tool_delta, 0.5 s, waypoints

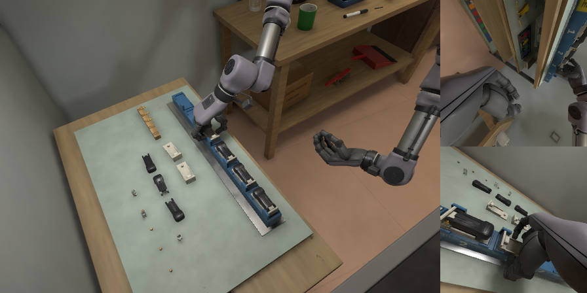R -65 657 563, 0 100 -3, -94 -1 -35, 22, tips 15 20 109, 23 70 110, 5 45 63, -12 42 57, -28 40 52. L 274 666 553, -57 -40 71, 51 -86 -8, 10, tips 15 -34 124, 22 -59 125, 5 -59 125, -12 -60 122, -31 -61 110. Base. Camera 707, -4 78 62, 100 5 0

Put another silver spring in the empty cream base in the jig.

R511509468500500502496t501504500i500498500m500499512r500498510l500498507 L500500500500500501499t500500500i500500499m500501499r500500500l500499500 B500500500
